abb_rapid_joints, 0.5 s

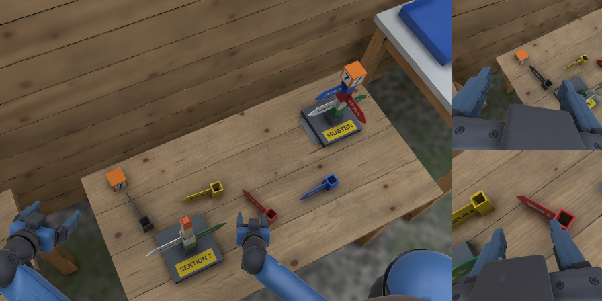R joints -23 -13 96 -44 -57 67, 471 -194 134, 65 -36 -67, -48 -88 0, 62. L joints 25 24 103 45 -97 -47, 622 301 418, 59 -49 -64, -64 -77 0, 94. Torso joints 776. Base. Camera 129 127 1504, 39 -23 -89, -45 -89 4
T_ROB_R: MoveAbsJ [-22.5,-13.0,96.2,-43.7,-57.1,67.2], vmax, fine, tool0;
T_ROB_R: g_MoveTo 62.2;
T_ROB_L: MoveAbsJ [25.4,23.5,103.1,44.6,-97.4,-47.2], vmax, fine, tool0;
T_ROB_L: g_MoveTo 94.0;
Set_torso [775.9];
Set_base [0.0,0.0,0.0];

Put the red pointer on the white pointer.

T_ROB_R: MoveAbsJ [-24.2,-5.1,85.4,-48.8,-72.6,87.4], vmax, fine, tool0;
